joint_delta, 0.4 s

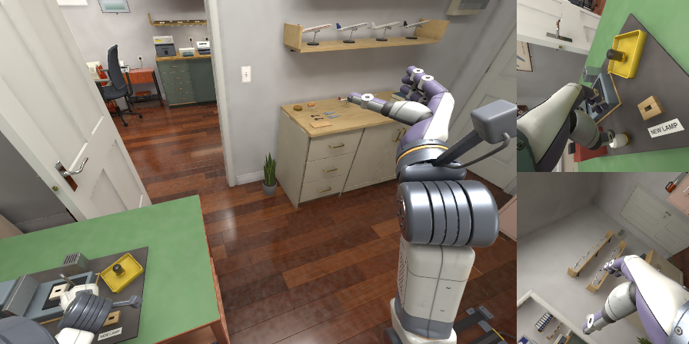R joints 37 1 -24 135 -19 -69 105, 540 -68 665, 73 66 17, 63 -75 20, 96, tips 15 -12 123, 21 106 124, 4 106 125, -13 107 122, -28 104 102. L joints -39 12 30 119 -18 -68 25, 182 561 89, -38 39 -84, -71 -71 -1, 38, tips 15 -20 124, 24 -73 125, 7 -73 125, -10 -41 65, -21 -40 59. Torso joints 896. Base. Camera 132 25 778, 74 23 -63, 30 -96 0

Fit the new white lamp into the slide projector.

R499500500499500501500500 L438504478512472484580500t500500500i500500500m500499500r500500500l500500501 B500500500
